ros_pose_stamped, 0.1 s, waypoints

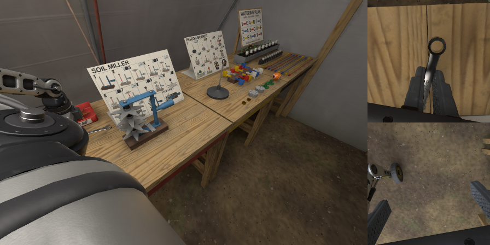R 160 -553 1091, 0 0 -100, 0 -100 0, 110. L 101 639 872, 0 0 -100, 37 93 0, 12. Base. Head 42 43. Camera 101 56 1299, 54 50 -68, 68 -74 0
right_pose: {position: {x: 0.1601, y: -0.5535, z: 1.0906}, orientation: {x: -1.000, y: 0.000, z: 0.000, w: 0.000}}
right_gripper: {position: 0.1100}
left_pose: {position: {x: 0.1005, y: 0.6389, z: 0.8723}, orientation: {x: 0.191, y: 0.982, z: -0.002, w: 0.001}}
left_gripper: {position: 0.0120}
base: {forward: 0.0000, left: 0.0000, turn_left: 0.000}
head: {pan: 0.742, tilt: 0.748}

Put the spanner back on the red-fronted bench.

right_pose: {position: {x: 0.1598, y: -0.5539, z: 1.0906}, orientation: {x: -1.000, y: 0.000, z: 0.000, w: 0.000}}
left_pose: {position: {x: 0.0941, y: 0.6533, z: 0.8323}, orientation: {x: -0.015, y: 1.000, z: 0.000, w: -0.002}}
left_gripper: {position: 0.0000}
head: {pan: 0.740, tilt: 0.748}
